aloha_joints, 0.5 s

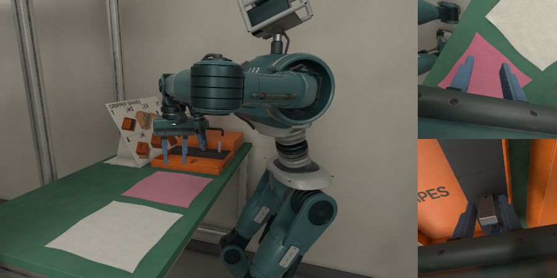R joints 65 95 -87 134 88 -78 64, 230 -348 58, -20 10 -98, -44 -90 0, 36. L joints 94 43 -93 122 -87 88 -11, 363 134 150, -1 0 -100, 100 0 -1, 42. Torso joints 395. Base. Camera 359 868 389, -12 -96 -24, -99 12 0
[1.647, 0.745, -1.625, 2.136, -1.519, 1.542, -0.187, 0.38, 1.132, 1.662, -1.514, 2.337, 1.537, -1.364, 1.119, 0.33, 0.395, 0.000, 0.000, 0.000]

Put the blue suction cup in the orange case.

[1.647, 0.745, -1.625, 2.136, -1.519, 1.542, -0.187, 0.38, 1.191, 1.728, -1.423, 2.340, 1.622, -1.451, 1.079, 0.56, 0.395, 0.000, 0.000, 0.000]
